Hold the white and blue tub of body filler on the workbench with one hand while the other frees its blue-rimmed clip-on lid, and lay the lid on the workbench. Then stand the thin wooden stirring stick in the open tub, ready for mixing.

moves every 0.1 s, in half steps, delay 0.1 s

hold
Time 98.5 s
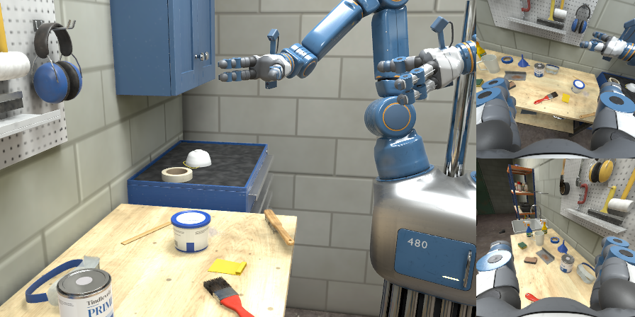C516 R506524516437507422422499563115t500428616i515570617m485570617e601476578 L577522475405529510503476597114t500572616i515429617m485429617e695478497

Lt500501499i500499499m500499499
Lt500507496i500493496m500493496
Lt500514490i500485491m500485491
Lt500517486i500482487m500482487
Lt500515487i500485488m500485488
hold
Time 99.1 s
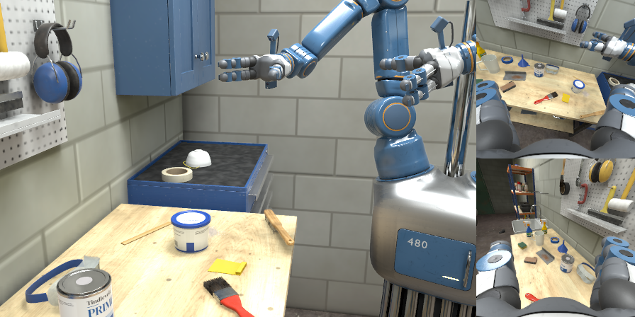C516 R506524516437507422422499563115t500428616i515570617m485570617e601476578 L577522475405529510503476597114t500585607i515415609m485415609e695478497

hold
Lt500502498
hold
R500504500 L500504500
R500514500e500514500 L500514500e500514500
R500528500e502530500 L500528500e502532500
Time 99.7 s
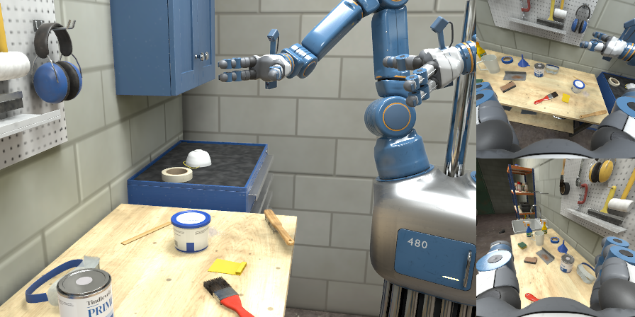C516 R506524516437507422422499563115t500428616i515570617m485570617e600476578 L577522475405529510503476597114t500592600i515412606m485412606e695478497

R500540500e500540500 L500540500e500540500
R500548500e494540501 L500548500e498540498
R500548500e494540501 L500548502e498540498
R500540502e500540500 L500542500e500540500
R500538502e502540500 L500538502e500540500
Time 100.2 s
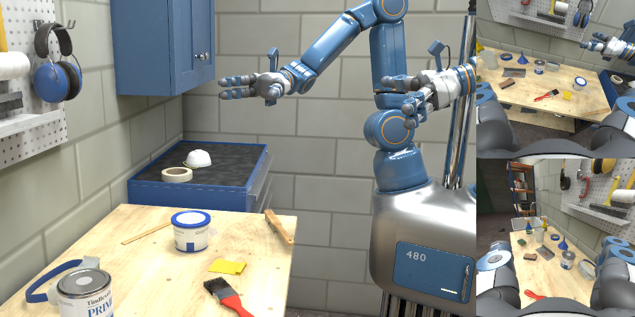C516 R506537516437508422422499563115t500428616i515570617m485570617e600488578 L576535475405529510503476597114t500592600i515412606m485412606e694491496

R502540500e500540500 L502540502e500540500
R500540500e500540500 L502540500e500540500
R500538500e502540500 L500538500e500540500
R500536500e502540500 L500538500e500540500
R500538500e502540500 L500538500e500540500
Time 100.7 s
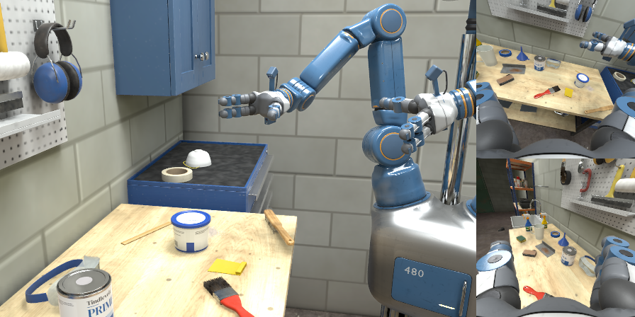C516 R506547516437507422422499563115t500428616i515570617m485570617e599497578 L577545475405529510503476597114t500592600i515412606m485412606e694500496

R500538500e500540500 L500538500e500540500
R500534500e504540501 L500534500e502540502
R500522500e510534501 L500522500e504534503
hold
hold
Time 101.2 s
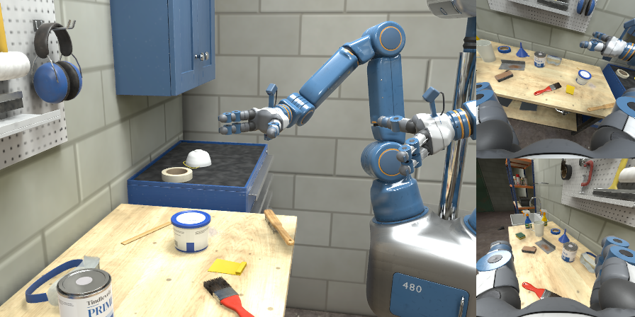C516 R506556516437507422422499563115t500428616i515570617m485570617e601509578 L576555475405529510503476597114t500592600i515412606m485412606e695511497

hold
hold
L500502500
R500504504
R494514515502498500500
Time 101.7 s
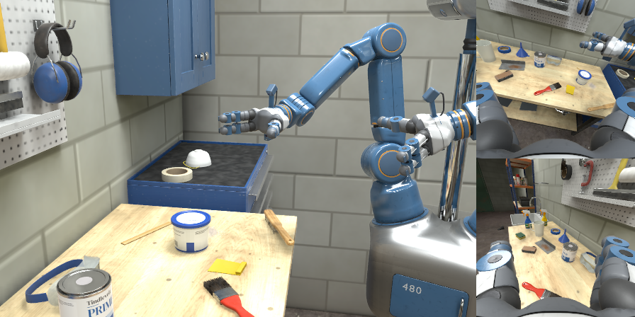C516 R506556516437507422422499563115t500428616i515570617m485570617e601508578 L576554475405529510503476597114t500592600i515412606m485412606e695511497

R485526528504496498500
R477544543507494495500
R472558554509492495500
R468564563509492493500
R466566565509492493500
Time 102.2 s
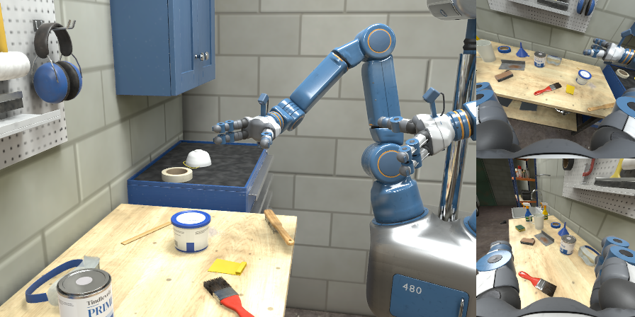C516 R502566525441513420419498559115t500428616i515570617m485570617e592509579 L577555475405529510503476597114t500592600i515412606m485412606e695511497

R466566565509492495500
R468566566509492495500
R468568566511492493500
R466568565511492493500
R466566565509492493500
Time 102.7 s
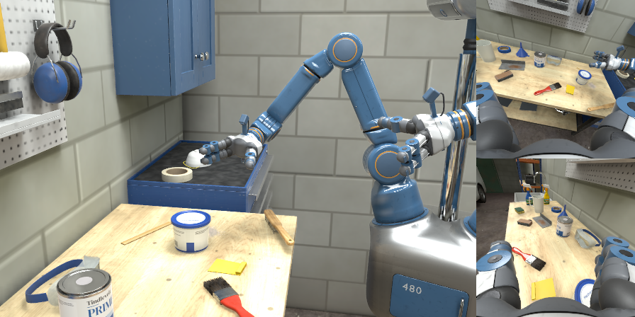C516 R492584543449524418415498552115t500428616i515570617m485570617e573515581 L577555475405529510503476597114t500592600i515412606m485412606e695511497

R468566565509492495500
R468566565511492495500
R466566565511492493500
R466568565509492493500
R468566565509492495500
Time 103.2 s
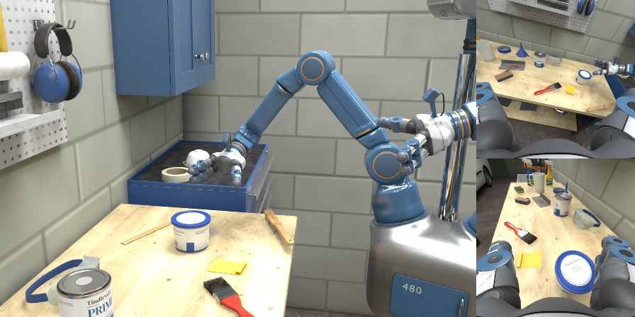C516 R482605563459537416410499543115t500428616i515570617m485570617e551531586 L577555475405529510503476597114t500592600i515412606m485412606e695511497

R470562562509494495500
R473556556509494495500
R479542539508496497500
R487526524504498498500
R494512513
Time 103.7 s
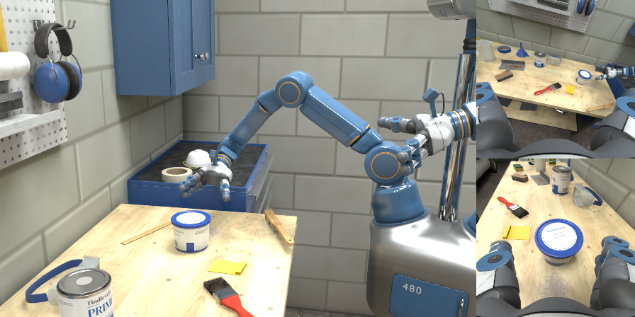C516 R474620577466545417407500538115t500428616i515570617m485570617e540544591 L576555475405529510503476597114t500592600i515412606m485412606e695511497

R499504506502500500500
R500500502
hold
hold
R498516496
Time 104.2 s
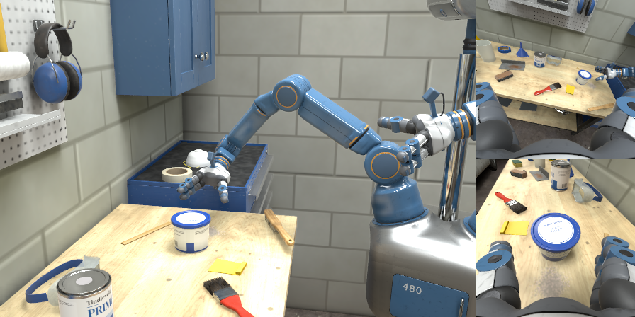C516 R474621579467546418407500538115t500428616i515570617m485570617e540545591 L577555475405529510503476597114t500592600i515412606m485412606e695511497

R495536491
R492556483
R489568475
R486568469
R486560468
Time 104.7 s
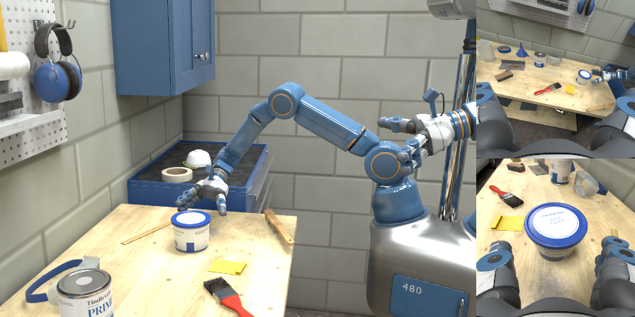C516 R472632575467546417407500538115t500428616i515570617m485570617e536552591 L577555475405529510503476597114t500592600i515412606m485412606e695511497

R488546467
R488534467t500501500i500497500m500497500
R488524471t500504501i500499500m500499500
R491518477t500507503i500494502m500494502
R494510487t500502500i500498500m500498500
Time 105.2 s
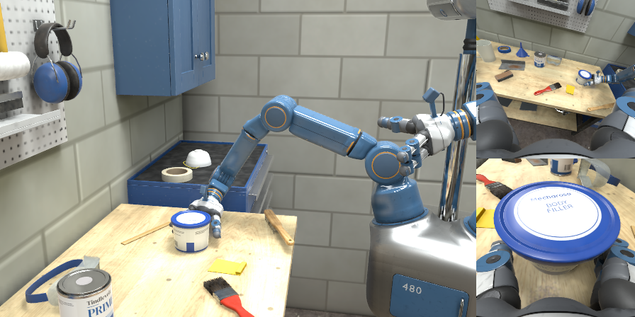C516 R469645566467546417407500538115t500430616i515568618m485568618e531560589 L577555475405529510503476597114t500592600i515412606m485412606e695511497

Rt500504502i500495502m500495502
Rt500498498i500500499m500500499
Rt500501500i500499500m500499500
Rt500506502i500496501m500496501
Rt500499500i500501500m500501500
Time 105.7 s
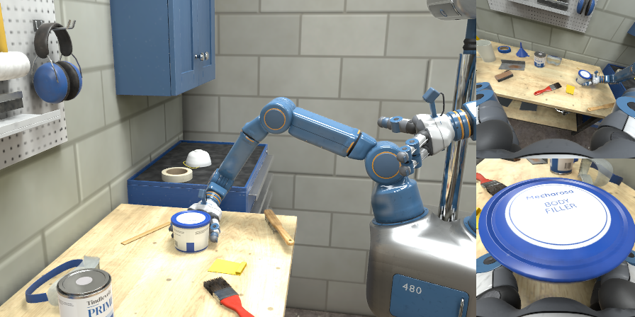C516 R468646564466546418407500538110t500433617i515565618m485565618e530561588 L577555475405529510503476597114t500592600i515412606m485412606e695511497

Rt500499499i500501499m500501499
Rt500503498i500496499m500496499
Rt500508498i500491499m500491499
Rt500509499i500491499m500491499
Ri500497500m500497500
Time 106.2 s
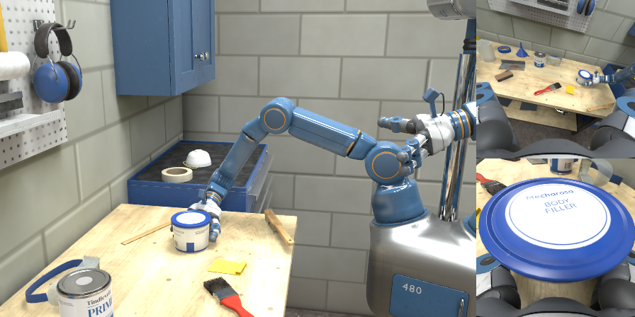C516 R468646564466546418407500538098t500439617i515559618m485559618e530561588 L577555475405529510503476597114t500592600i515412606m485412606e695511497

Rt500502502
Rt500507503i500493502m500496502
Rt500512502i500488502m500492501
Rm500492501
Rt500512500i500486501m500491500
Rt500512500
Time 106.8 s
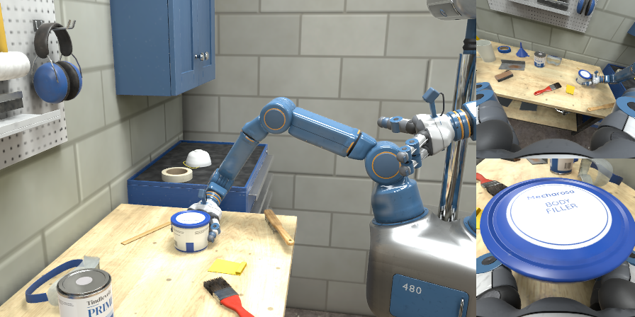C516 R468646564466546418407500538092t500443617i515559618m485555619e530561588 L577555475405529510503476597114t500592600i515412606m485412606e695511497

Rm500491500
Rt500513500i500486501m500491500
R502490500
R500472500
R500458500
R502456500
R502466500
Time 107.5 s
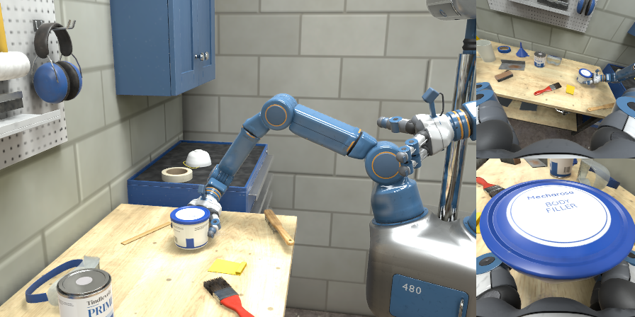C516 R468641564466546418407500538092t500443617i515558618m484554618e532558588 L576555475405529510503476597114t500592600i515412606m485412606e695511497

hold
hold
hold
hold
R507496507498496500500 L490508515498502498500t500495505i500502501m500502501
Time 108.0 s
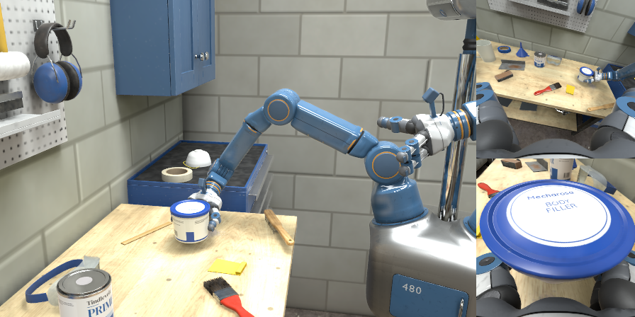C516 R468637564467546418407500538092t500443617i515558618m484554618e533555587 L576555475405529510503476597114t500592600i515412606m485412606e695511497

R512496515498492500500 L476518533496506497500t500490510i500508506m500508506
R517498522500490500500 L462530553495508495500t500489510i500508506m500508506
R525500525500486500500 L452538568493512493500t500491508
R532498530500482500500 L447544575491512491500t500495504i500503502m500503502
R535498536498478500500 L443544580491512491500t500497502i500501500m500501500
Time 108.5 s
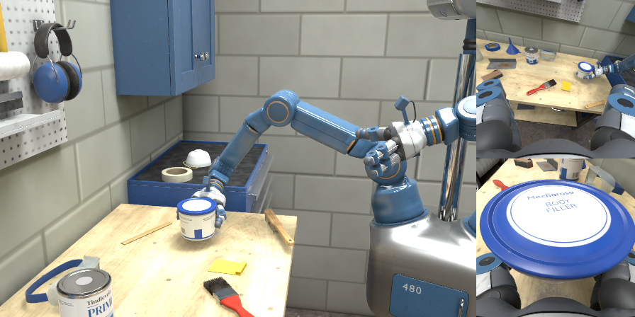C516 R474637570477546414404500526092t500443617i514558618m484554618e533557590 L565564490408536516510482598114t500581610i515423614m485423614e684510493

R537498540498478500500 L443544580491514491500
R539498539500478500500i502486501m501492501 L443544580491514489500i500499498m500499498
R539498539500478500500 L443546580491514489500
R539498537500476500500 L443546578491512491500
R537500538500478500500 L443544578491512491500
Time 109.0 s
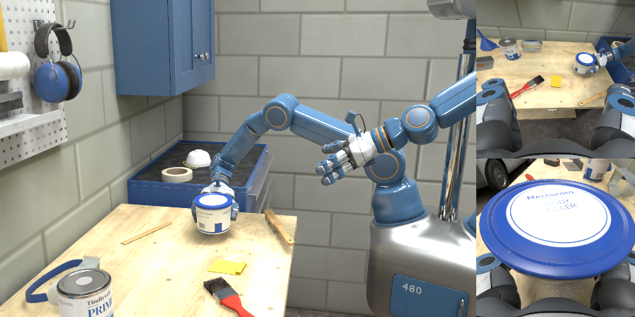C516 R483637580494546411400500507092t500443617i515558618m484555618e533560594 L550575510414546524521488597114t500579611i515425616m485425616e666511493

R535502536498478500500 L443544580491514491500
R530512531498482500500 L445544577493514491500
R521522522500488500500 L445544575491512491500
R514528512500492500500 L443544576491512491500
R507526505 L443544580491514491500
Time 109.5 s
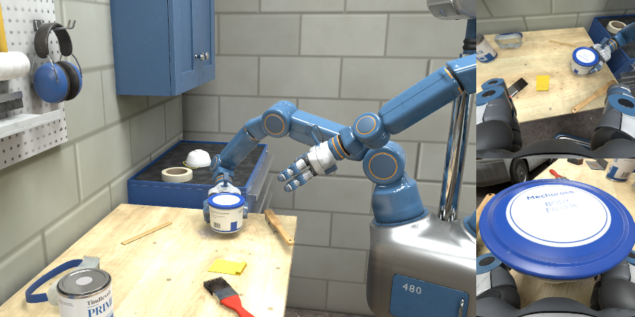C516 R491642588509546411401500490092t500443617i515558618m485555618e532568599 L532589534423557530533495594114t500579611i515425616m485425616e638520499

R502520502 L443544576493512491500
R500512500 L443544574493512491500e415570495
R502508500 L443544576491514493500e416576506
L443544580491514493500e420584520
L443544578491512491500e424590534
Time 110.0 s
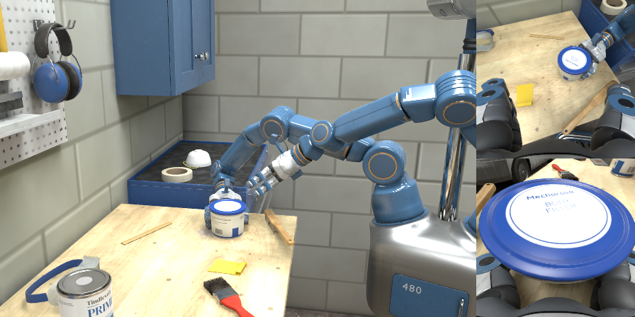C516 R491646588509545411401500490092t500443617i515558618m485555618e532570599 L518601554432565534544499590114t500579611i515425616m485425616e619536497

R500498500 L443542578491514491500e430592551
L445540575491512493500e438592566
L450540571493512493500e451590577
L462530553495508495500e469572570
L476518533496506497500
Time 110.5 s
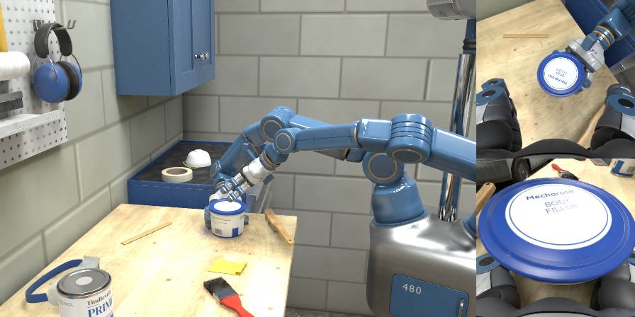C516 R491646588509545411401500490092t500443617i515558618m485555619e532571599 L503613574442573536554501584114t500579611i515425616m485425616e601562513

L488508516
L495502507
hold
hold
hold
hold
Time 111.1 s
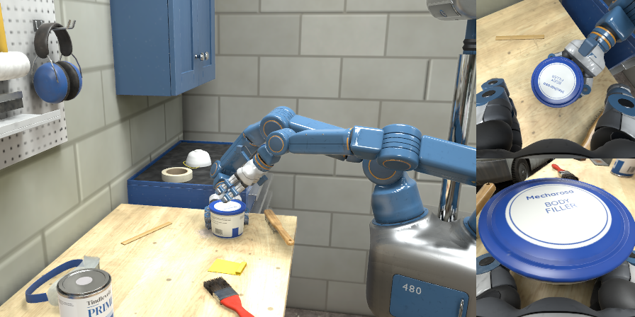C516 R491646588509545411401500490092t500443617i516558618m485555619e532571599 L500615577444574536556502583114t500579611i515425616m485425616e598569521

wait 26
L497514504
L493532507
L489550509
L487560510
L489554507
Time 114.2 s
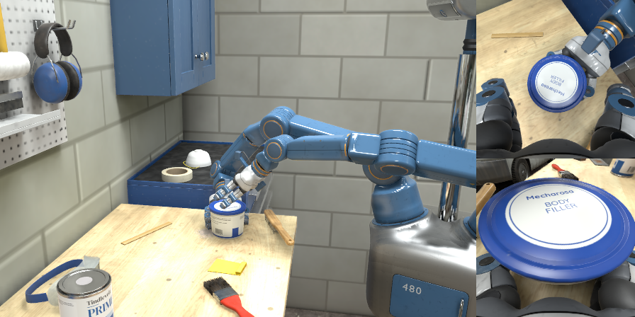C516 R491646588509545411401500490092t500443617i516558618m485555619e532571599 L498621579444574536556502583114t500579611i515425616m485425616e597574523

L491542507
L493534505
L495528505
L498514502
hold
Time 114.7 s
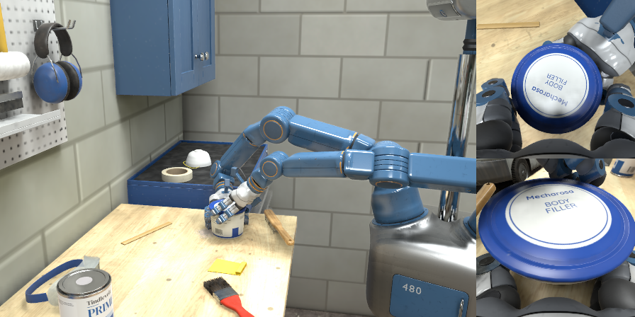C516 R491646588509545411401500490092t500443617i516558618m485555619e532571599 L496633580444574536556502583114t500579611i515425616m485425616e596585529

Li500496496m500496496
L500500500i500495495m500495495
Li500495494m500494494
Li500497496m500496496
Li500499498m500499498
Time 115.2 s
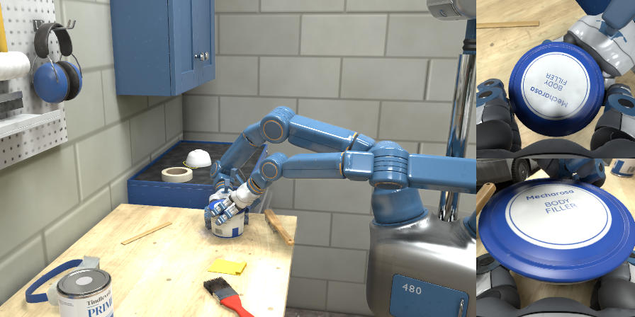C516 R491646588509545411401500490092t500443617i515558618m485555619e532571599 L496634580444574536556502583114t500579611i515423614m485422614e596585529

Lt500495504i500512504m500513504
Lt500490505i500510505m500511505
Lt500488504
Lt500501500i500509502m500509502
Li500503501
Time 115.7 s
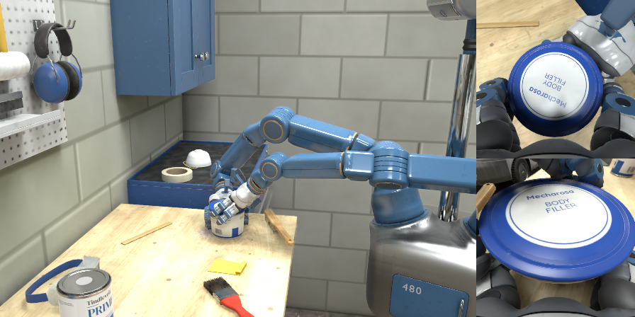C516 R491646588509545411401500490092t500443617i515558618m485555618e532571599 L496634581444574536556502583114t500571615i515430616m485432617e596585529

hold
Lm500505500
Lt500498501i500502501m500502500
Lt500491505i500507502m500504501
Lt500485507i500512503m500507502
Lt500482508i500516504m500511502
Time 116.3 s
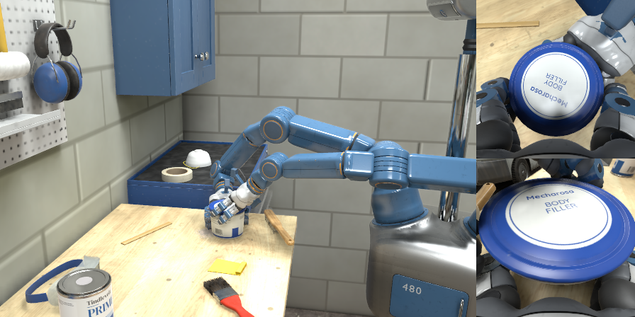C516 R491646588509545411401500490092t500443617i515559618m485555619e532571599 L496633580444574536556502583114t500575614i515432617m485440618e596585529

Lt500485506i500516504
Lt500485506i500519503m500512501
Lm500513501
Li500520503
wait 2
L500498498
L500492500
L498486500t500487505i499521504
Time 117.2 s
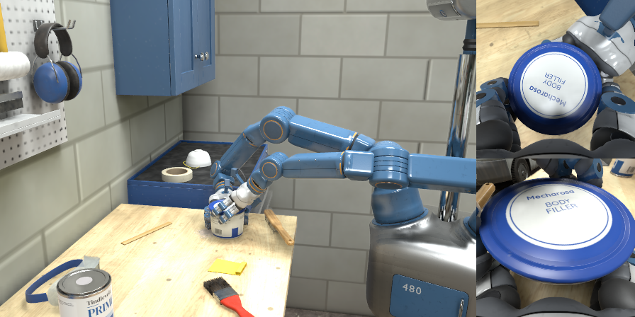C516 R491646588509545411401500490092t500443617i515559618m485555619e532571599 L496633581444574536556502583111t500571616i516432616m485442618e596585529

Ri500485501m499491500 L500480498
L502474498
L503472496
L503480494
Li498523504m503507501
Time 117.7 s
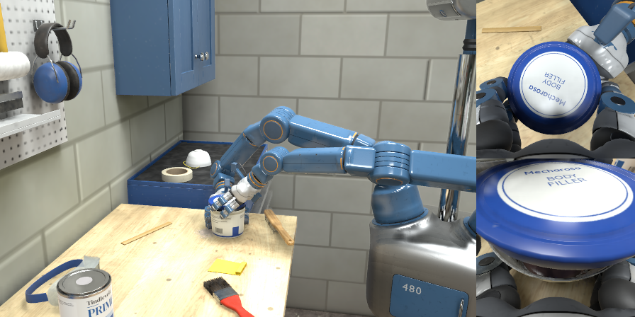C516 R491646588509545411401500490092t500443616i516558618m485555618e532571600 L496628580444574536556502583108t500570616i517432616m483446619e597581527

L502498502
L502498502
Rt500512501i499489501
Rt500508502i499491502m499495501 Lt500489504i496523504m504507500
Rt500499503i500497503m500503502
Rt500490501i500506501m500509501
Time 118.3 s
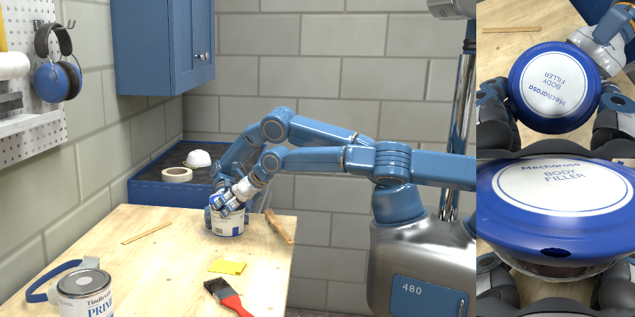C516 R491646588509545411401500490092t500442617i515559618m485555619e532571600 L496628580444574536556502583108t500570616i517432616m484445619e597581527

Rt500487499i500509500m500515499
hold
Ri500506499m500508498 Lt500491504i496524504m503507501
R502500500i500505499
hold
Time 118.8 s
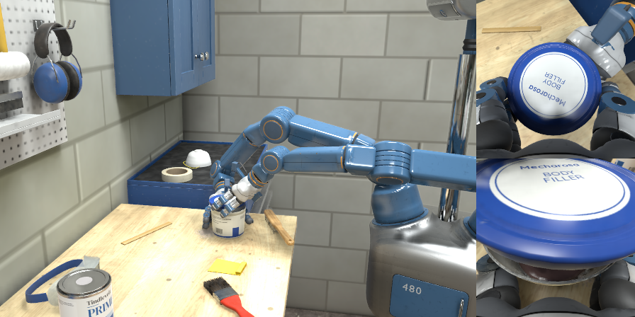C516 R491646588509545411401500490115t500429616i516568618m485569618e532571599 L496628580444574536556502583108t500571616i516432617m485446618e597581527

R500498502 L502496498
R498492512 L506484487
R497482525 L513472472t500490505i495524504m504505501
R496470535 L523470461498494496500
R495458541 L529474454497484490500
